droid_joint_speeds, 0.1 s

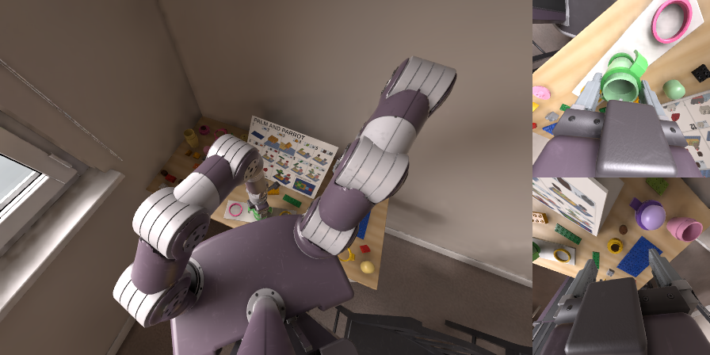R joints 52 27 29 102 0 22 -52, 281 -471 243, 0 0 -100, 0 -100 0, 94. L joints -51 47 38 88 3 8 145, 277 -84 104, -1 0 -100, 99 12 -1, 67. Torso joints 829. Base. Camera 2 -24 936, 44 -15 -89, -32 -95 0

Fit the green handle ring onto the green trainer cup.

[0.00, 0.00, 0.00, 0.00, 0.00, 0.00, 0.00, 0.00, -0.02, 0.06, -0.02, -0.05, 0.00, 0.03, 0.03, 0.15, 0.000, 0.000, 0.000, 0.00]
